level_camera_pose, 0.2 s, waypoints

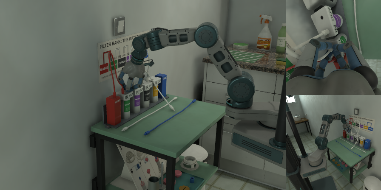R -67 560 1641, -26 92 29, -19 25 -95, 7, tips 0 -18 156, 9 0 155, 0 8 156, -16 0 156. Camera 719, 0 34 94, 100 -1 0
R483640660474592529481525405007t500500500i500500500m500500500r500500500

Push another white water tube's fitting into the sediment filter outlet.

R483643660476593529482525405000t500526484i466500472m500465471r536500472
